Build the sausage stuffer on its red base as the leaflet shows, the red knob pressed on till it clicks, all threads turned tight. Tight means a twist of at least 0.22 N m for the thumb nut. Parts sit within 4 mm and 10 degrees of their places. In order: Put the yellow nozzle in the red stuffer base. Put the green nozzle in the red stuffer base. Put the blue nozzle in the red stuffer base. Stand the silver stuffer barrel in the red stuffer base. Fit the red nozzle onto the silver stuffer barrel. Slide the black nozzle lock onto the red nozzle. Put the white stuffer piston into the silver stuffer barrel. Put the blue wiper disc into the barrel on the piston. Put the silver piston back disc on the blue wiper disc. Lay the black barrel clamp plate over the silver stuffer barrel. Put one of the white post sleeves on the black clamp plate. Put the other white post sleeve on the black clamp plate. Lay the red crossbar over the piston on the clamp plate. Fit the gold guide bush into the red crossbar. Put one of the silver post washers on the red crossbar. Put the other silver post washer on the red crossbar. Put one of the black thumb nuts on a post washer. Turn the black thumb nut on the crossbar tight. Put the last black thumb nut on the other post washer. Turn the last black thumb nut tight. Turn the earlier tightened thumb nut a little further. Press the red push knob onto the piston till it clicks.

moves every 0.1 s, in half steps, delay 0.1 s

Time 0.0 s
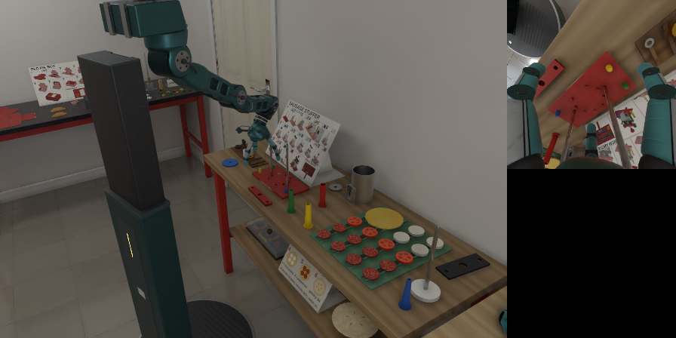C527 R500697655500600500573500568148t500416653i573542653m427542653e476614618

hold
R500506503503500497500t500506500i495497500m505497500
R497514509508500494500t500512500i490494500m510494500
R479526510511500491500i490494500m510494500
R451540508510498490500t500509500i491495500m509495500
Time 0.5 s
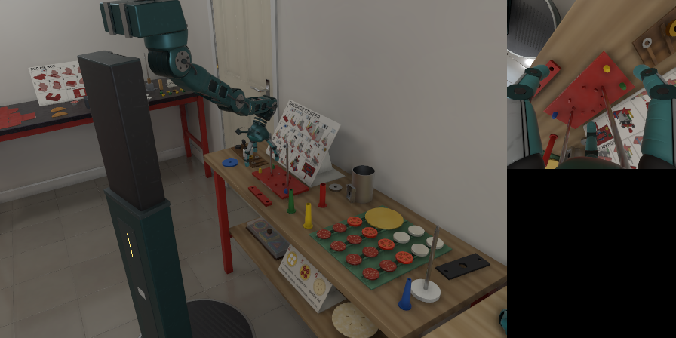C527 R497701657505600506573493568128t500427653i563536653m437536653e473621615

R426548501507496490500t500506500i491495500m509495500
R412548493504494493500t500505500i491495500m509495500
R408546483503492494500t500505500i491495500m509495500
R408542475501490496500t500507500i491495500m509495500
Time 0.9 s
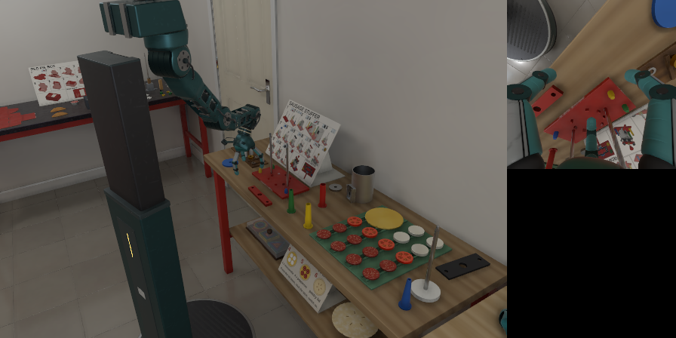C527 R481710656510599508569487571110t500433653i554531653m446531653e458635607

R410540466499490496500t500508500i490495500m510494500
R413536455499490496500t500508500i490494500m510494500
R425530442504488493500t500508500i490494500m510494500
R445522425511486488500t500508500i490494500m510494500
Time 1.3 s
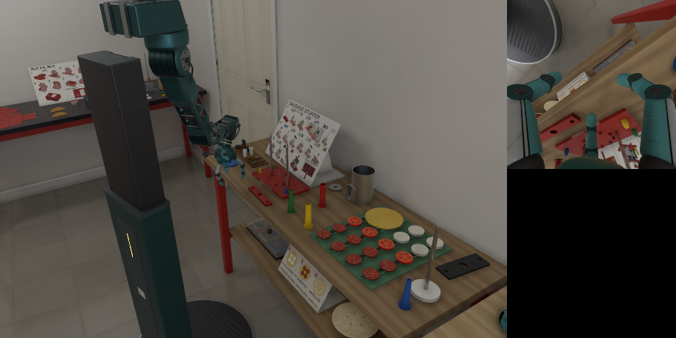C527 R462718647514599510562484576087t500443653i543525653m458525653e445645593

R486504417515484484500t500508500i490494500m510494500
R534480422517482480500t500508500i489494500m511494500
R565468432512480476500t500511500i489494500m511494500
R577464441508478474500t500512500i495497500m505497500
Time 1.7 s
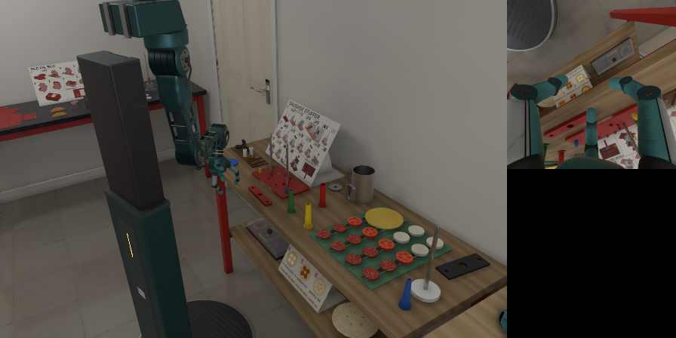C527 R467715630526594523548467581061t500453653i531518653m470518653e437651569

R580462446501478476500t500512500i495497500m505497500
R580462446492480476500t500513500
R577462441488482478500t500505498i491495497m509495497
R572462436485484480500t500515494i479488490m521488490
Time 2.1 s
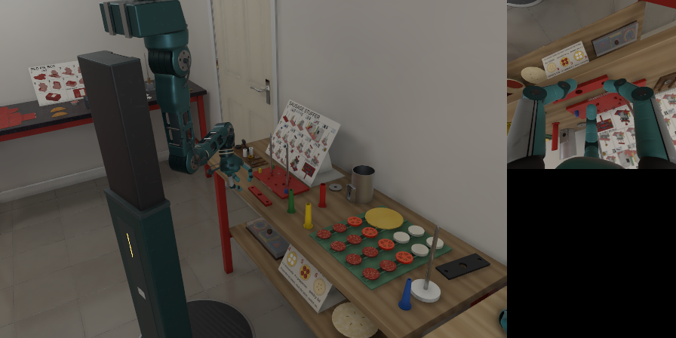C527 R485705615538589525526464590040t500468652i523513652m477513652e434651561

R569462434481486482500t500503499i498499499m502499499
R565462429479488485500t500501501i506503502m494504502
R561462425477492489500t500496503m488507505
R558462423476494493500
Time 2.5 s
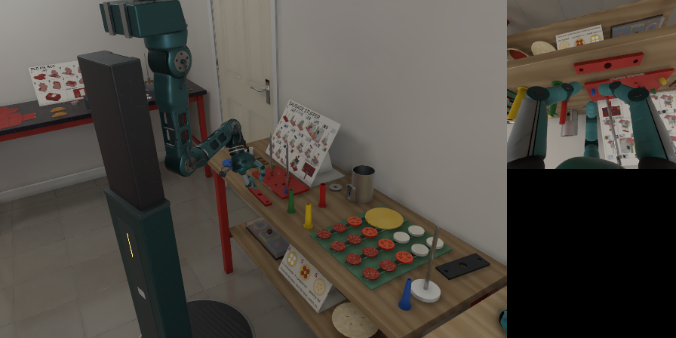C527 R499697598544589515515476596039t500471652i524514652m476514652e431651559

R554462421476498496500
R552460420477502500500
R554460418480504503500
R555462420480506506500
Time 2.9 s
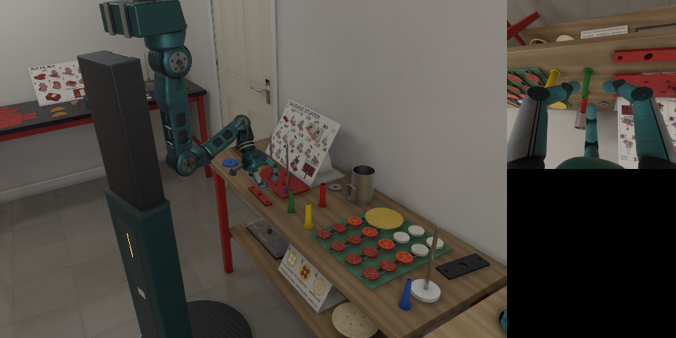C527 R508689582543590503515490598041t500471652i525514652m475515652e434651561

R562462424485508507500
R568462429490510510500
R578464436493510510500
R588468443496512510500
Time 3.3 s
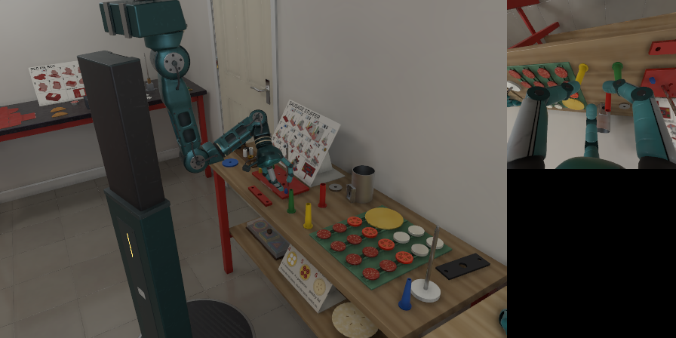C527 R522681565536593493521499598041t500471652i525514652m475515652e447650566

R591486457499512510500
R591510474502510510500
R568536493502506507500
R534554508
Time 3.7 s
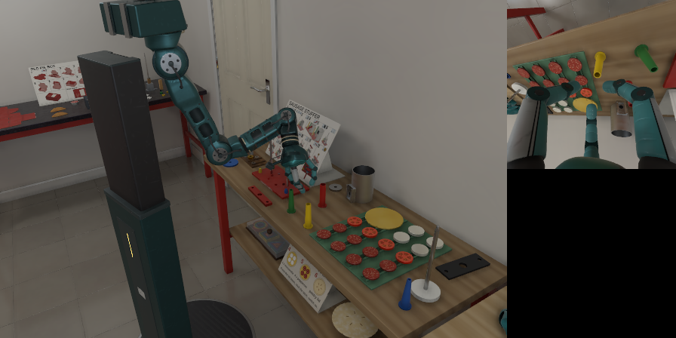C527 R540683559528596492528500596041t500471652i525514652m475515652e466645568

R510552513
R500538508
R497524503
R499516501
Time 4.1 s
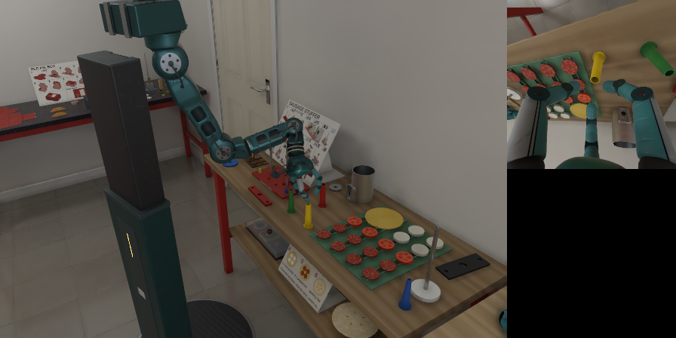C527 R541693560528596492529500596041t500471652i525514652m475515652e466645569

hold
R500504500
hold
R500500500
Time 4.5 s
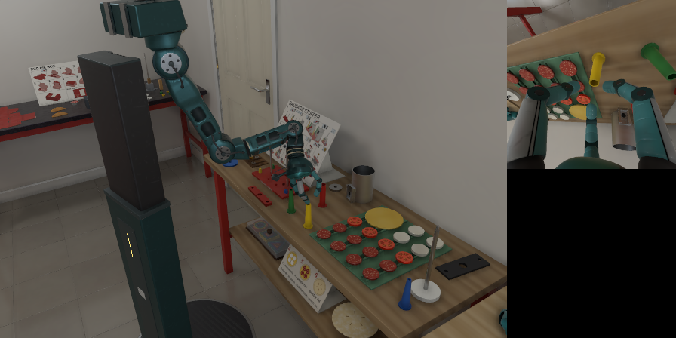C527 R541694561528596492529500596041t500471652i525514652m475515652e466645569

hold
hold
R500502500
R500514500
R500530500
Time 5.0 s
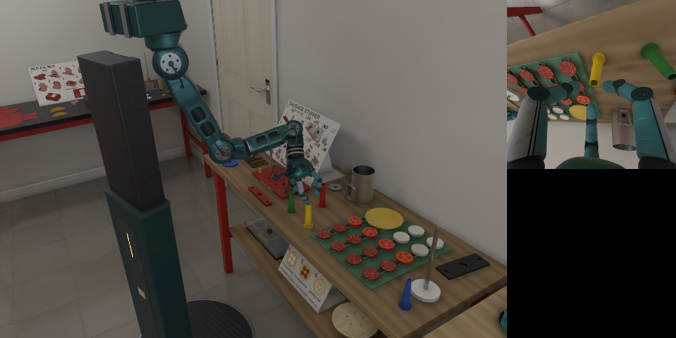C527 R541695561528596492529500596041t500471652i525514652m475515652e466645569

R499536501500502500500
R500536500
R501528501500500500500
R500516500
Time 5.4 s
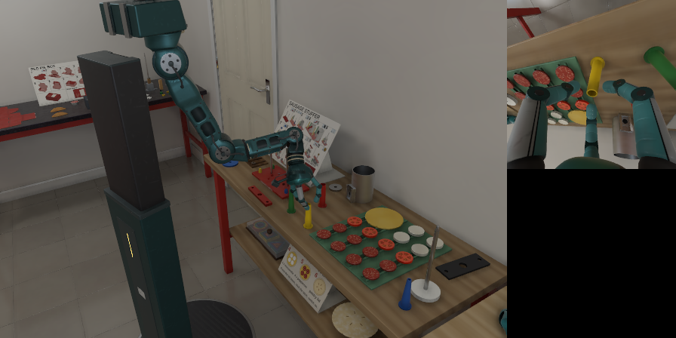C527 R541702561528596491529500596041t500471652i525514652m475515652e466645569

R500506500
hold
hold
Rt500502500i499499500m502499500
Rt500504500i497498500m504498500
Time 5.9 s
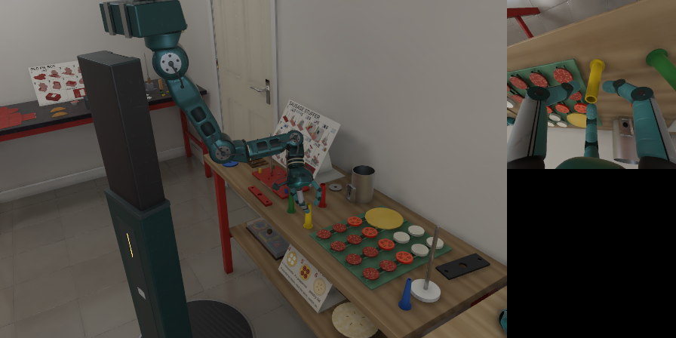C527 R541703561528596491529500596041t500471652i525514652m475514652e466645569

Rt500504500
Rt500504500i497498500m504498500
Rt500504500i497498500m504498500
Rt500504500i497498500m504498500
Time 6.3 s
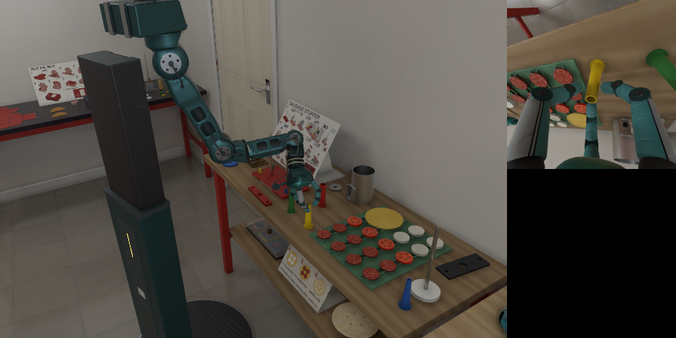C527 R541703561528596491529500596030t500477652i521512652m480512652e466645569

Rt500504500i497498500m504498500
Rt500504500i497498500m504498500
Rt500504500i497498500m504498500
Rt500504500i497498500m504498500
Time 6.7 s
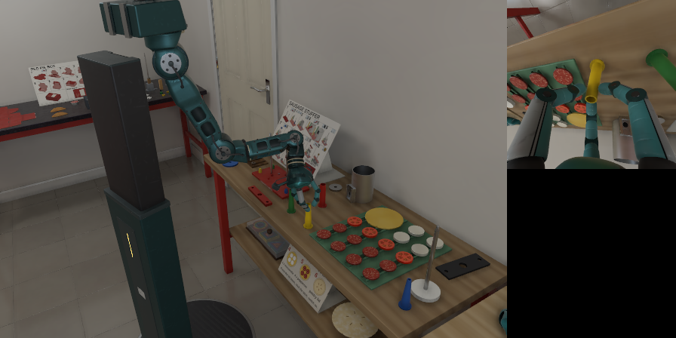C527 R541703561528596491529500596021t500482652i517510652m484509652e466645569

Rt500504500i496498500m504498500
Rt500504500m504498500
Rt500499500i500500501m501500500
Rt500504498i494497497m507496496
Rt500509495i488493493m513493492
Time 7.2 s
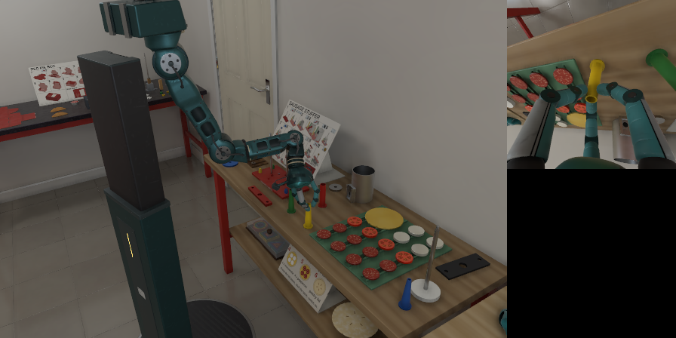C527 R541703561528596491529500596017t500483652i516509653m486508653e466645569

Rt500513493i484491490m516491490
R500498500t500512494i485491491
R500484500
R499464501i486492492
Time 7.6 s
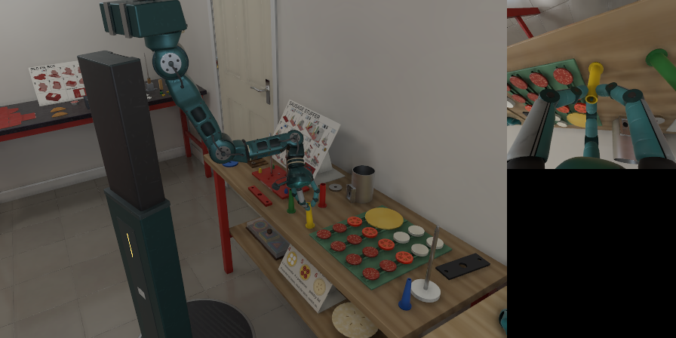C527 R541701561528596491529500596014t500485651i514508651m487507652e466645569

R493444510500496500500
R486430523500490500500
R481424540500484497500
R476422554498478493500
